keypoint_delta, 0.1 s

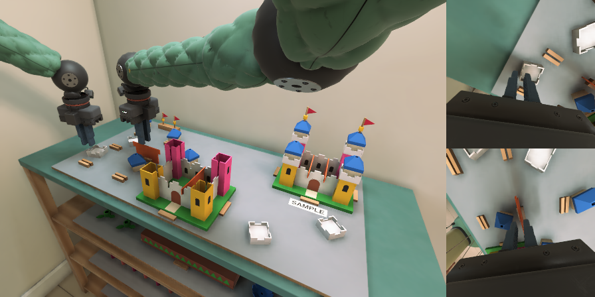R -228 348 635, 0 100 0, 44 0 90, 13. L -423 382 663, -1 100 0, 99 1 -15, 14. Base. Camera 441, 2 51 86, 100 -5 0

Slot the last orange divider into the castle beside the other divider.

R500504500 L501506500 B500500500
